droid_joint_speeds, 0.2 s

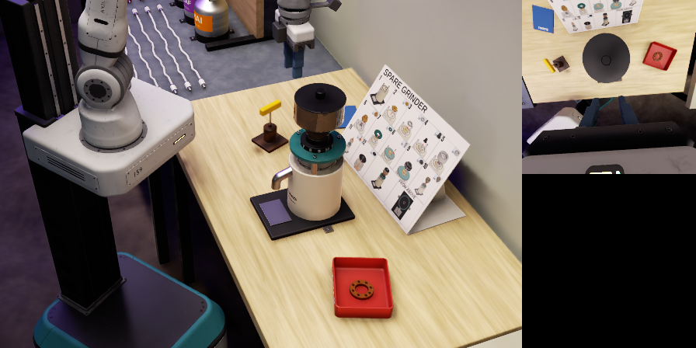R joints -28 6 107 0 66 -27, 445 204 442, 0 0 -100, 82 -57 0, 35. Torso joints 574. Base. Camera 1201 -1017 1343, -43 63 -64, 82 57 0

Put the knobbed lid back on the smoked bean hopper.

done
